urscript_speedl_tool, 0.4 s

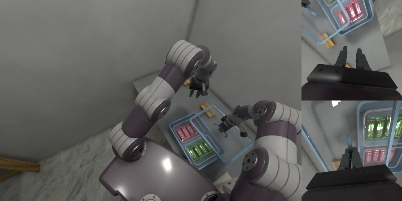R 465 781 298, 1 100 -1, -86 0 -50, 11. L 266 617 458, 1 100 0, -98 1 22, 29. Base. Camera 940, 0 83 56, 100 0 0

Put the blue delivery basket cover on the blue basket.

speedl(in_tool([-0.083, 0.239, 0.002, 0.00, 0.00, 0.14]), a=5) # right
rq_move(255) # right
speedl(in_tool([-0.001, 0.001, 0.000, 0.00, 0.00, 0.00]), a=5) # left
rq_move(175) # left
set_base([0.000, 0.000, 0.000])
